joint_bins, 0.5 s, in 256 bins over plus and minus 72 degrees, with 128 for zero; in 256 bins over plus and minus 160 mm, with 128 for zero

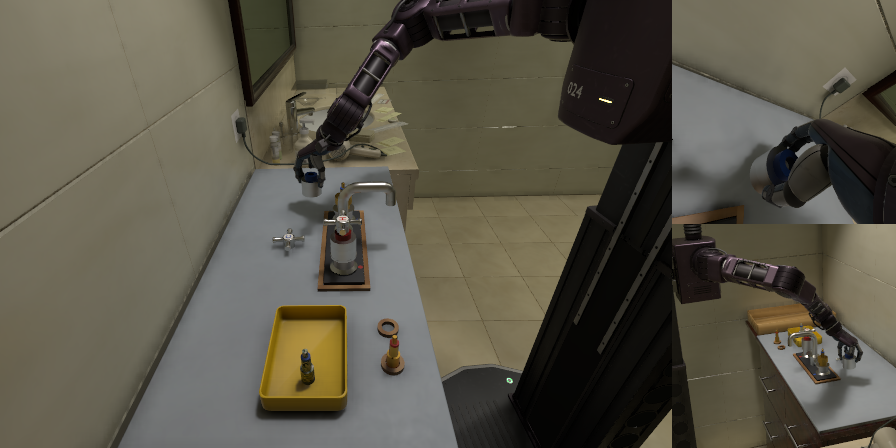R joints 86 57 -125 96 -143 57 -70, 512 -346 923, 0 0 -100, 76 -65 1, 44, tips 13 12 105, 21 68 105, 5 68 105, -8 33 50, -18 33 45. Torso joints 783. Base. Camera 504 477 1321, -5 -84 -54, -100 8 -3

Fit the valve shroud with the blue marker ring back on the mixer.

141 136 132 169 130 160 137 92 128 128 128 128 128 128 128 128 128 128 128 127 128 129 127 128 128 128 128
